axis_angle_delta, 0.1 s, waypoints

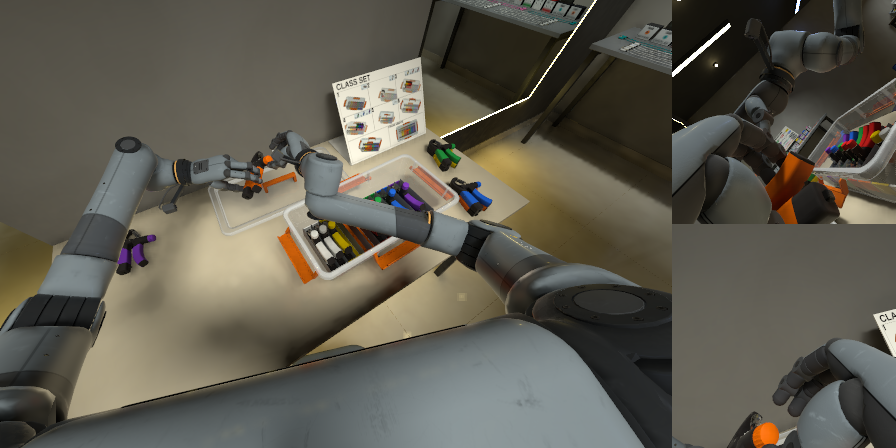R 640 47 250, 42 68 -60, 91 -33 26, 36, tips 17 20 123, 26 72 125, 6 73 125, -13 40 67. L 609 131 193, 16 -67 -73, 17 75 -64, 53, tips 16 -13 124, 27 -86 125, 6 -81 125, -14 -43 56. Base. Camera 120 -15 659, 55 -11 -83, -20 -98 0

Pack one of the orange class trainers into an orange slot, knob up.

right position: 1.5 2.2 -2.3; rotation: -0.22 0.36 -0.91 1.3; gripper: 2.6; thumb: 0.0 0.3 0.0; index: 0.0 -0.6 0.0; middle: 0.0 -0.6 0.0; ring: 0.0 0.0 0.0
left position: 0.0 0.1 0.1; rotation: 0.48 0.07 0.88 0.3; gripper: 4.0; thumb: 0.2 -3.2 -0.8; index: -0.1 1.3 -0.1; middle: 0.0 1.9 -0.5; ring: 0.0 0.0 0.0
base: 0.0 0.0 0.0
